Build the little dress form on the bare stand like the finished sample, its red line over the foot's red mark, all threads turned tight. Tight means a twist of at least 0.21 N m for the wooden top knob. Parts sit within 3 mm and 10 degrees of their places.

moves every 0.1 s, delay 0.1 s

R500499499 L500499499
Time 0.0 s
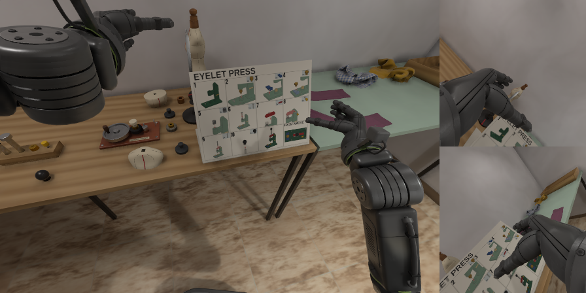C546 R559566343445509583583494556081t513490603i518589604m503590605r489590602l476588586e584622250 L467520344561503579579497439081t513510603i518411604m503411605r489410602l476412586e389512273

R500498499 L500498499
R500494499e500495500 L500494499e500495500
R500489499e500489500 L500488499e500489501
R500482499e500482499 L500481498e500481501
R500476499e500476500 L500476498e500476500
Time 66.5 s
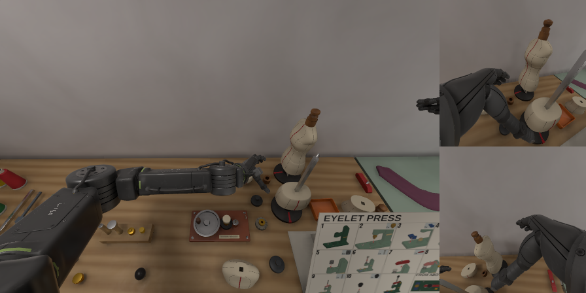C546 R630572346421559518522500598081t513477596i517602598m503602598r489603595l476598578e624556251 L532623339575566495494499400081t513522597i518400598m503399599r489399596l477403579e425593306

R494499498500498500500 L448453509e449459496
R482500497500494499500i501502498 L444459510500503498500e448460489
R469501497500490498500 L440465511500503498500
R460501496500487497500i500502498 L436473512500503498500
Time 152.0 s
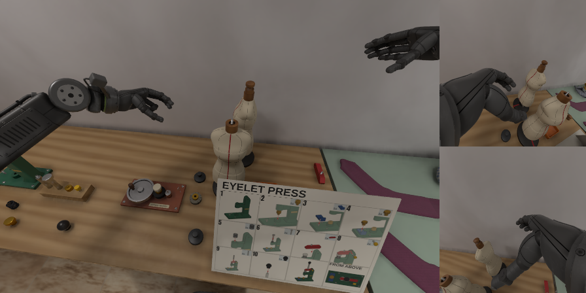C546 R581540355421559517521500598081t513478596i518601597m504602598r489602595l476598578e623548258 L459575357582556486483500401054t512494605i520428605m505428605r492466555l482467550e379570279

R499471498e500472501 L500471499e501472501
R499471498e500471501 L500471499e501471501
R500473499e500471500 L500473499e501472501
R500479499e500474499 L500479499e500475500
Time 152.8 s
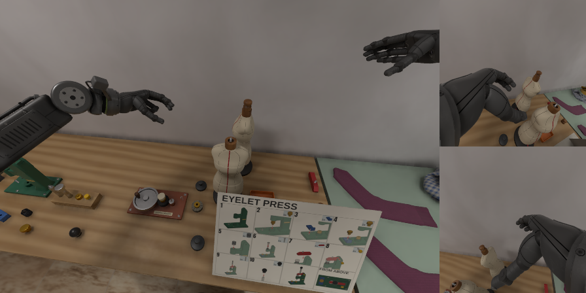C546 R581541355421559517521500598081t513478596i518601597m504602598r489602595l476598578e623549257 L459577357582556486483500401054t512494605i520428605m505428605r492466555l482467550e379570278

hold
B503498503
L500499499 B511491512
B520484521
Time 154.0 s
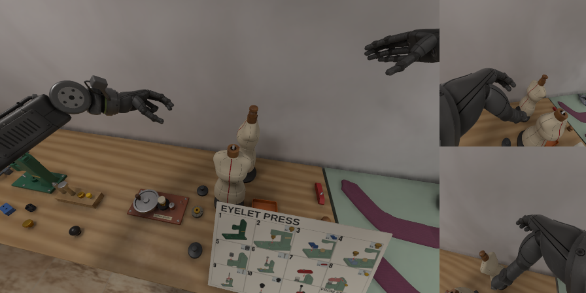C546 R581540355421559518521499598081t513478596i518601597m504602598r489602595l476598578e624549258 L459576357582556486483500401054t512494605i520428605m505428605r492466555l482467550e380570280

hold
hold
hold
hold
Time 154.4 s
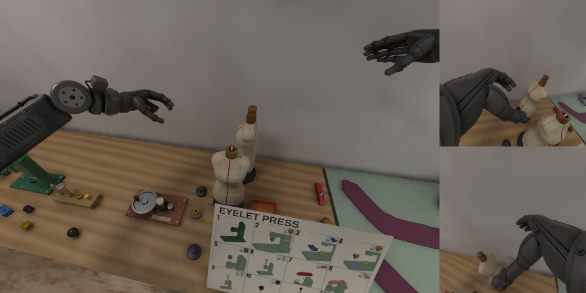C546 R581541355421559517521500598081t513478596i518601597m504602598r489602595l476598578e622548257 L459576357582556486483500401054t512494605i520428605m505428605r492466555l482467550e378570278

hold
hold
hold
Rt500501501i499498501m500494501r500498500
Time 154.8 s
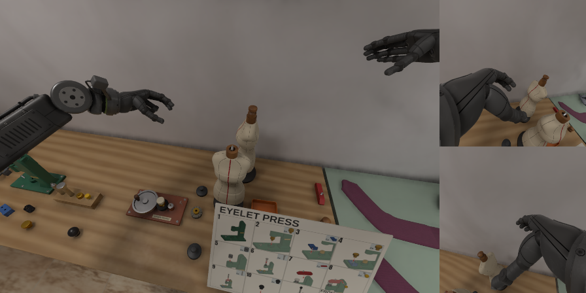C546 R581541355421559517521500598081t513478596i518601597m504602598r489602595l476598578e623548257 L459576357582556486483500401054t512494605i520428605m505428605r492466555l482467550e379570278

Rt502504503i497494504m499473501r500481504l500494504
Rt502508505i496491505m500444484r501448495l502466511
Rt499510506i496490506m502445468r502438472l505442496
Rt499508504m503466466r501455459l505444470
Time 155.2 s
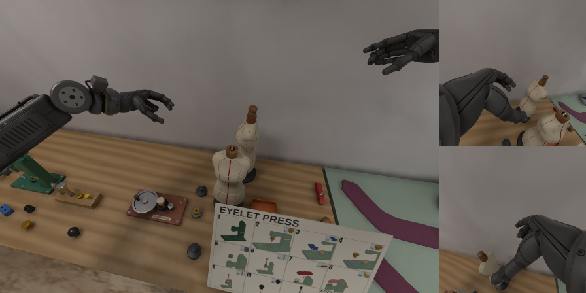C546 R581541355421559517521500598081t514483600i515594601m502558592r490564597l478576590e623548257 L459576357582556486483500401054t512494605i520428605m505428605r492466555l482467550e379570278

Rm502489479r502483467l503470462
Rt500502501r501497487l501493477
Rm500499497l500500491
Rr500500497l501501496
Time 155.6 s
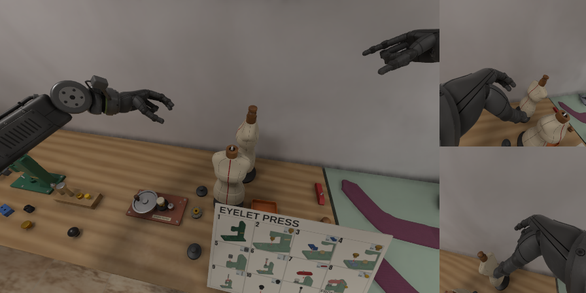C546 R581541355421559517521500598062t513489603i513589604m505537564r492534559l482532553e623548257 L459576357582556486483500401054t512494605i520428605m505428605r492466555l482467550e379570278

hold
R501501498500499499500t500503501i500492502m500500499
R507513494500494496500t500508501i500486502
R513528490499488493500t500511501i500486501
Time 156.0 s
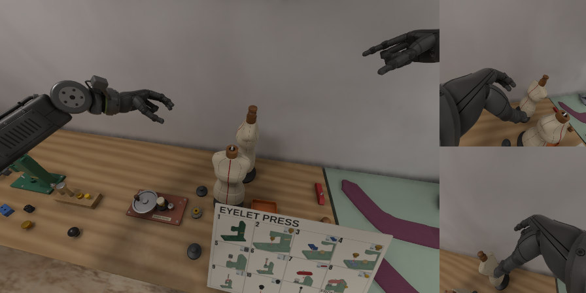C546 R581541355421559517521500598057t513491604i513585605m505537563r492534556l482533550e623548257 L459576357582556486483500401054t512494605i520428605m505428605r492466555l482467550e379570278

R515542487499483490500t500512500i500495500
R514550486499481489500t499504500i499497500
R511555487499480488500t500505500i500498500
R508557487500480488500t500504500i500495500
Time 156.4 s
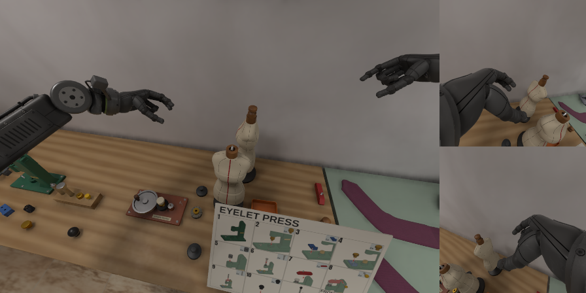C546 R586555351426568502503499600041t513502605i512575605m505537562r492534556l482533550e623551256 L459576357582556486483500401054t512494605i520428605m505428605r492466555l482467550e378570278

R506557488501480488500t500513500i501487500m500500498r500500498l500500499
R505558489502480488500t499500500i500499500m500499500r500500499l500499500
R505558490502480488500t500498500i500504500m500500501
R504558491503479488500m500500501r500500501l500500501e497509509
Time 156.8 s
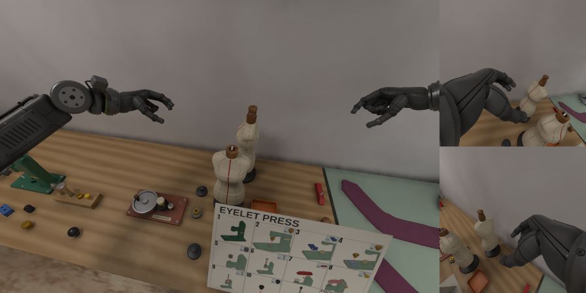C546 R589575347437577488480499598031t512509605i513568606m505536562r492534555l482533550e623556256 L459576357582556486483500401054t512494605i520428605m505428605r492466555l482467550e379570278

R503557493504479488500
R503557493504480488500
R503556493505480489500
R502555493506480489500
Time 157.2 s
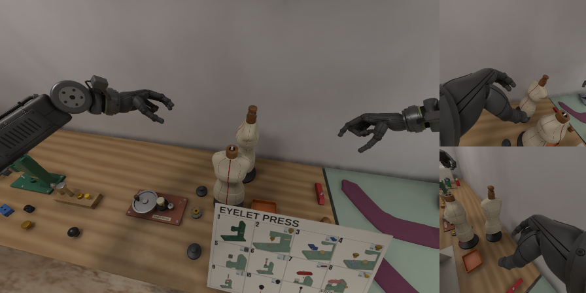C546 R590594344452585478457500591037t513506605i513573606m505536562r492534556l482533550e622559259 L459576357582556486483500401054t512494605i520428605m505428605r492466555l482467550e379570278

R502553491507480489500
R502551489507481489500
R503549485508481490500
R504547481508481490500
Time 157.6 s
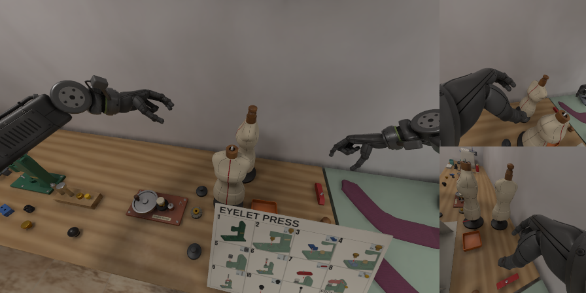C546 R592612341468592475438500579037t513506605i513573606m505536562r492534556l482533550e621564261 L459576357582556486483500401054t512494605i520428605m505428605r492466555l482467550e379570278

R504544476509480490500
R505542472509480491500
R505540469510481492500e504505485
R505540467510481492500e505501483
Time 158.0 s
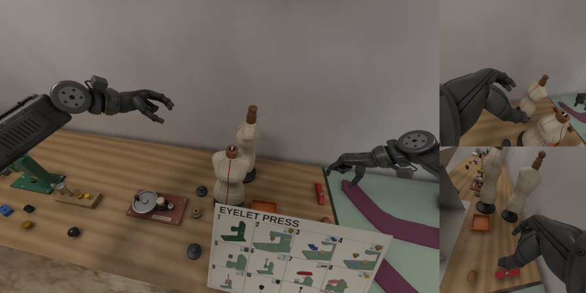C546 R594628334483596480422500563037t513506605i513573606m505536562r492534556l482533550e621568259 L459576357582556486483500401054t512494605i520428605m505428605r492466555l482467550e379570278

R505540467511481493500
R505542468511480493500
R504544472511480494500
R503546477511481495500
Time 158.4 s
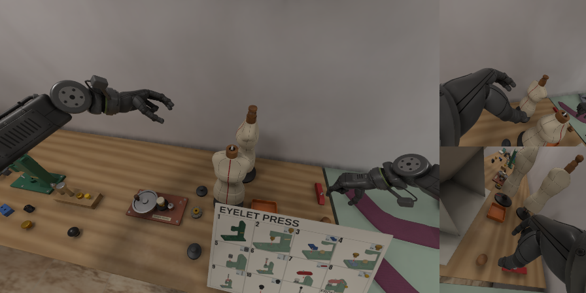C546 R596641324495599490410500544037t513506605i513573606m505536562r492534556l482533550e623569254 L459576357582556486483500401054t512494605i520428605m505428605r492466555l482467550e379570278

R502546483509485497500
R501542489507489498500
R501529493
R500515496502497499500
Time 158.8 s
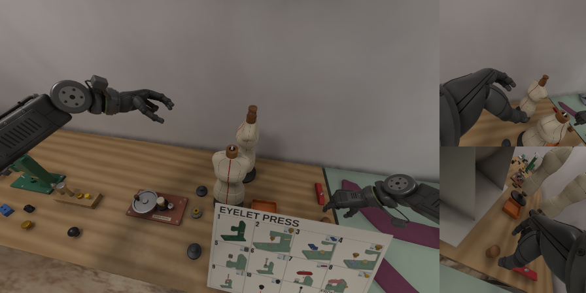C546 R597656319499600499404500528037t513506605i513573606m505536562r492534556l482533550e622573253 L459576357582556486483500401054t512494605i520428605m505428605r492466555l482467550e379570278

hold
hold
hold
hold
R499511500
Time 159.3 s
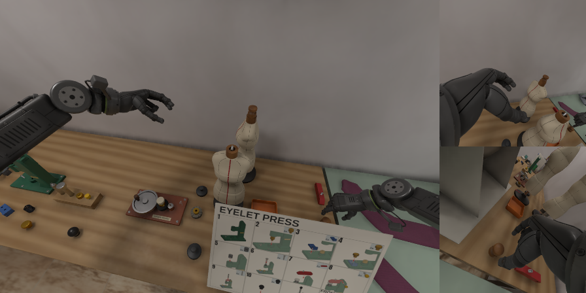C546 R597659319500600500404500527037t513506605i513573606m505536562r492534556l482533550e621575253 L459576357582556486483500401054t512494605i520428605m505428605r492466555l482467550e379570278

R499522500
R499529500
R499527500
R499522500
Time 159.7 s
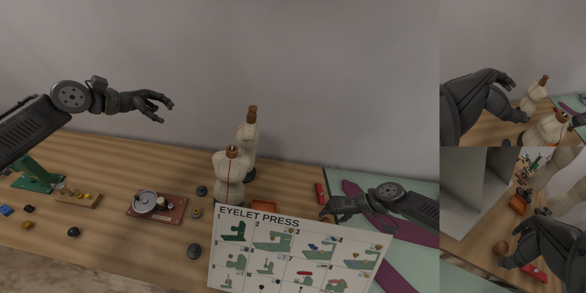C546 R597666319500600500404500527037t513506605i513573606m505536562r492534556l482533550e620578255 L459576357582556486483500401054t512494605i520428605m505428605r492466555l482467550e379570278

R499516499
R499510499
hold
hold
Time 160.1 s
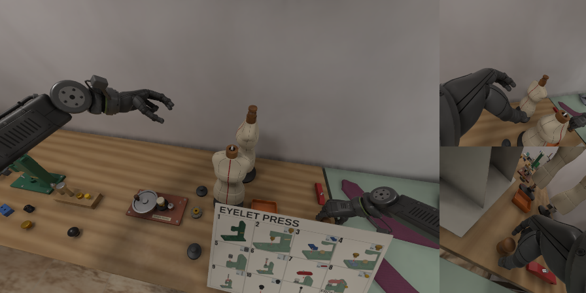C546 R597671319500600500404500527037t513506605i513573606m505536562r492534556l482533550e618582257 L459576357582556486483500401054t512494605i520428605m505428605r492466555l482467550e379570278

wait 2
R500499499t500505500i500496500
hold
Ri500496500
Rt500504500i500496500
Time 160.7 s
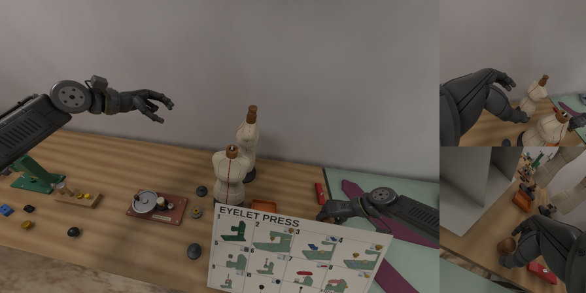C546 R597671319500600500404500527032t513509605i513570606m505536562r492534556l482533550e618583257 L459576357582556486483500401054t512494605i520428605m505428605r492466555l482467550e379570278

Ri500495500
Rt500504500i500495500
Rt500504500i500495500
Rt500504500i500494500
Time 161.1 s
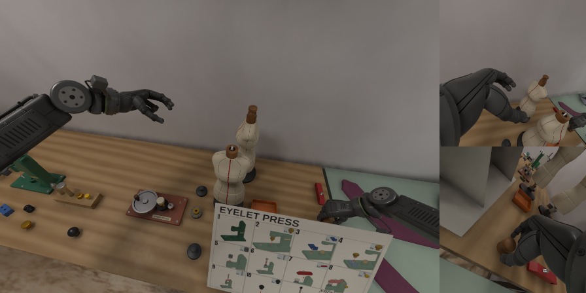C546 R597671319500600500404500527026t513513605i513565606m505536562r492534556l482533550e618583257 L459576357582556486483500401054t512494605i520428605m505428605r492466555l482467550e379570278

Rt500504500i500494500
Rt500504500i500494500
Rt500505500i500494500
Rt499505500i500494500
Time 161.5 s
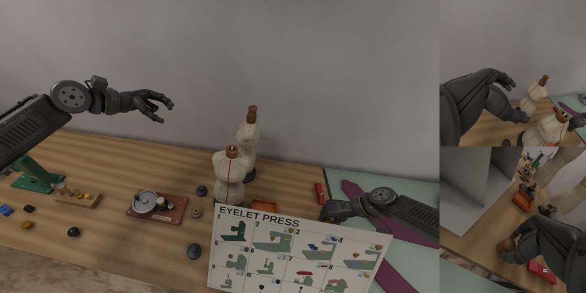C546 R597671319500600500404500527017t513518605i513558606m505536562r492534556l482533550e618583257 L459576357582556486483500401054t512494605i520428605m505428605r492466555l482467550e379570278

Rt499504499i500495499
Rt500511497i501489496m500500498r500500498l500500498
Rt502518495i503483494m500500497l501500498
Rt502519495i503483494r500500497l501500498
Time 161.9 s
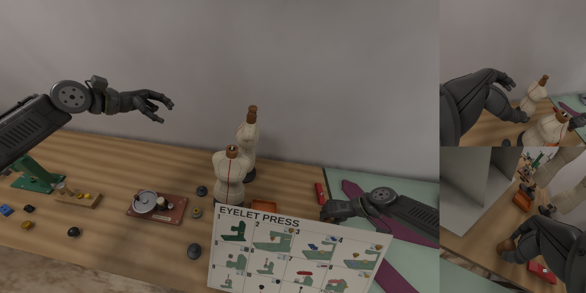C546 R597671319500600500404500527015t512518605i513556606m505537562r492534555l482533550e618583257 L459576357582556486483500401054t512494605i520428605m505428605r492466555l482467550e379570278

Rt502519495i503482494m500500497l501500498
Rr500500498
Rm500500497r500500498l500500498
Rr500500498l500500498
hold
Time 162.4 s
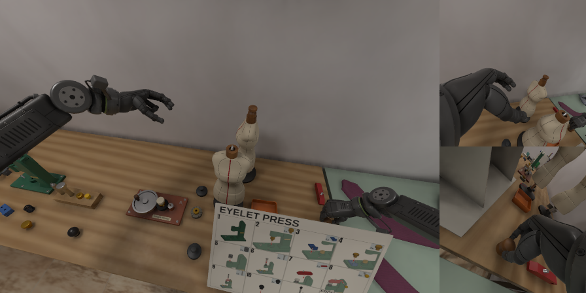C546 R597671319500600500404500527014t513519604i514555605m505537557r492534552l482533546e618583257 L459576357582556486483500401054t512494605i520428605m505428605r492466555l482467550e379570278

Rt503519495m500500498r500500498l500500498
hold
hold
Rm500501498r500501498l500501499 Li500499500
Lt501504500i499495500m500497500r500500503l500500501
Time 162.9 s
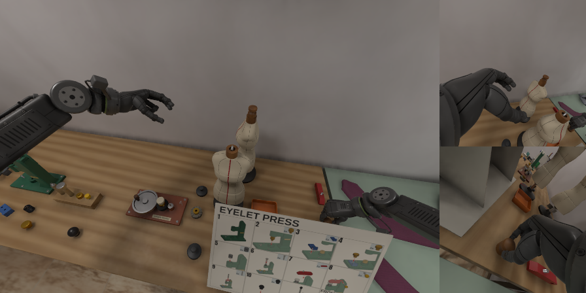C546 R597671319500600500404500527014t513519605i514555605m505537555r492533549l482533544e618583257 L459576357582556486483500401054t512494605i520428605m505428605r492466555l482467550e379570278

Lt501509500i499489500m500491500r499499521l501502512
Lt500514499i498488500m499486500r498478543l499492532
Lt500513499i498489499m499486500r496456543l495465539
Lr499447524l493447524
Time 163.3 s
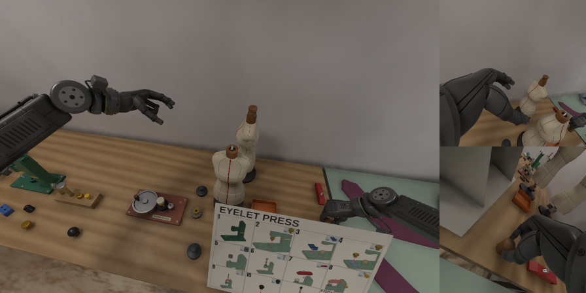C546 R597671319500600500404500527015t513519605i514555605m505538553r492534548l482534544e618583257 L459576357582556486483500401072t513503605i519417606m505419606r491465578l483469564e379570278

Lt500503499r500469506
Lr501485498l499478495
Lr500493498l500490495
Lr500494499
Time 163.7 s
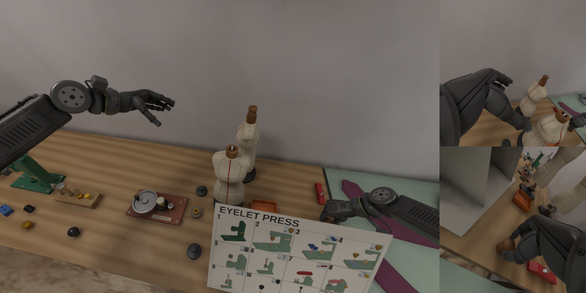C546 R597671319500600500404500527015t513519605i514555605m505538553r492534548l482534544e618583257 L459576357582556486483500401081t513510603i517413605m504411606r490415603l476417588e379570278

hold
Ll500498499
hold
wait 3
R498487501
